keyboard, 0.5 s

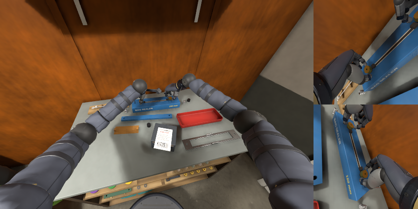R 96 475 581, 9 98 18, -80 -4 60, 17, tips 16 25 124, 15 70 126, 7 44 67, -10 41 59, -22 40 53. L -109 473 548, -19 98 4, 3 5 -100, 18, tips 15 -24 125, 15 -70 125, 6 -43 74, -10 -40 66, -21 -39 60. Base. Head 0 43. Camera 546, 0 68 73, 100 0 0

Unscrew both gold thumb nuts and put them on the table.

R> a1 w1 e48 thumb -1 -1 0 index 0 -1 -1 middle -1 0 6 ring 0 0 2 little 0 0 4 L> a1 f1 s1 e49
